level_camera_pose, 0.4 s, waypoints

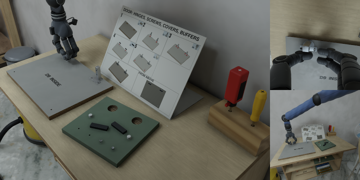R -319 618 1113, 0 100 0, 71 -1 -71, 12, tips 0 -18 159, 15 16 160, -15 16 160. Base. Camera 662, -1 59 81, 100 1 0
R420655528500600500571499429012t500500500i500500500m500500500 B500500500

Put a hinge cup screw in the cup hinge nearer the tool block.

R421642527500600499571499429016t500498500i500503500m500502500
